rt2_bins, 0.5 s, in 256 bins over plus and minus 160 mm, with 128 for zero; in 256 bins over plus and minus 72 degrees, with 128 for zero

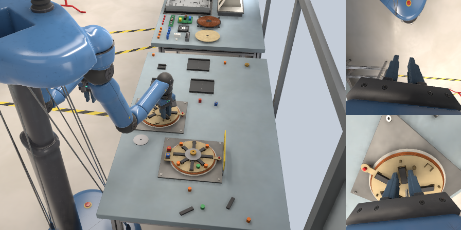R 505 -116 903, 1 0 -100, -99 11 -1, 25. L 310 282 891, 0 0 -100, -52 86 0, 25. Base. Camera -521 -1199 2174, 54 54 -65, 71 -71 0

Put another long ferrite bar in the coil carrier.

0 89 74 150 128 129 114 172 128 128 128 128 128 128 188 128 128 128
